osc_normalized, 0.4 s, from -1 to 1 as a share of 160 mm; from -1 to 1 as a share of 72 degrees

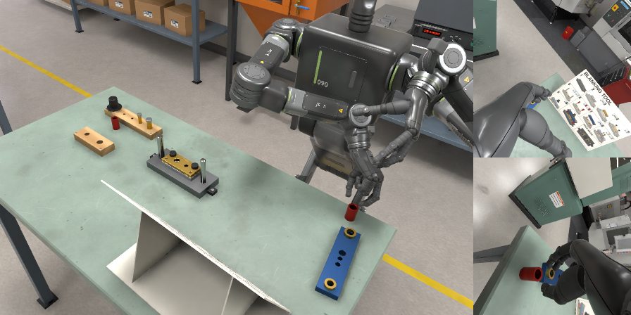R 272 210 80, 43 -8 -90, 18 98 0, 30, tips 15 24 124, 23 69 126, 6 69 125, -10 40 66, -21 39 60. L 404 217 370, 57 -68 -47, -55 -73 40, 96, tips 15 12 123, 21 -106 124, 4 -106 125, -13 -107 122, -28 -104 102. Base. Camera 1087 369 816, -63 -45 -63, -61 79 5

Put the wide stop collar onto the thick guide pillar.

[-0.008, 0.006, -0.034, -0.007, 0.001, 0.006, 0.37, 0.000, 0.000, 0.000, 0.000, 0.000, 0.000, 0.000, 0.000, 0.000, 0.000, 0.000, 0.000, 0.000, 0.000, 0.000, 0.001, -0.003, 0.000, 0.000, 0.000, 0.000, -1.00, 0.000, 0.000, 0.000, 0.000, 0.000, 0.000, 0.000, 0.000, 0.000, 0.000, 0.000, 0.000, 0.000, 0.000, 0.000, 0.000, 0.000, 0.000]
